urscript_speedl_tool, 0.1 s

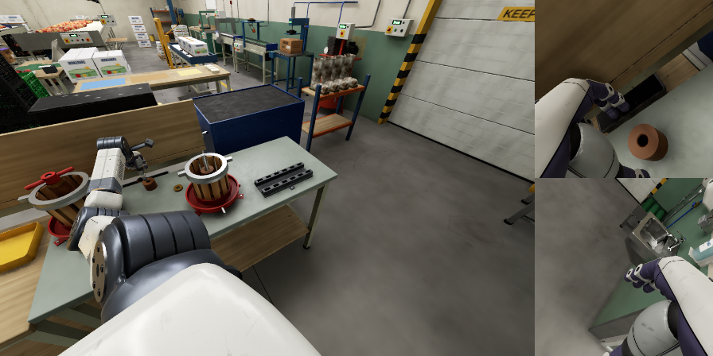R 612 100 -122, 0 100 0, 76 0 65, 96, tips 15 -12 123, 21 106 124, 4 106 125, -13 107 122, -28 104 102. L -552 545 633, 2 100 0, 49 -1 -87, 72, tips 15 -3 125, 24 -90 126, 6 -91 126, -10 -40 66, -21 -40 59. Head 50 43. Camera 649, 0 68 74, 100 0 0

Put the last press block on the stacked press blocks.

speedl(in_tool([0.000, 0.000, 0.000, 0.00, 0.00, 0.00]), a=5) # right
rq_move(0) # right
set_thumb([0.000, 0.000, 0.000]) # right
set_index([0.000, 0.000, 0.000]) # right
set_middle([0.000, 0.000, 0.000]) # right
set_ring([0.000, 0.000, 0.000]) # right
set_little([0.000, 0.000, 0.000]) # right
speedl(in_tool([-0.012, -0.019, 0.101, 0.01, -0.01, -0.03]), a=5) # left
rq_move(64) # left
set_thumb([0.000, 0.000, 0.000]) # left
set_index([0.000, 0.000, 0.000]) # left
set_middle([0.000, 0.000, 0.000]) # left
set_ring([0.000, 0.000, 0.000]) # left
set_little([0.000, 0.000, 0.000]) # left
set_head([0.00, 0.00])
